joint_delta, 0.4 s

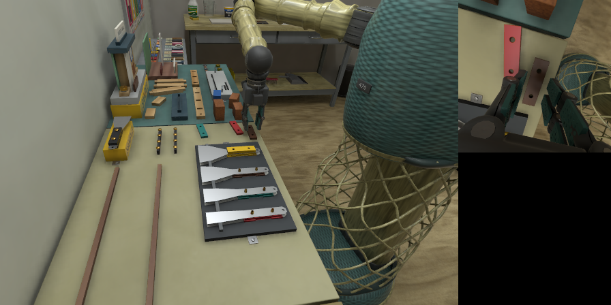R joints 97 55 70 139 82 78 -1, 480 -169 45, 0 0 -100, -100 9 0, 36. Torso joints 659. Base. Camera 778 635 523, -21 -78 -59, -97 23 4

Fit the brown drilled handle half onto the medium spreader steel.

R497499497499495497501497 B500500500
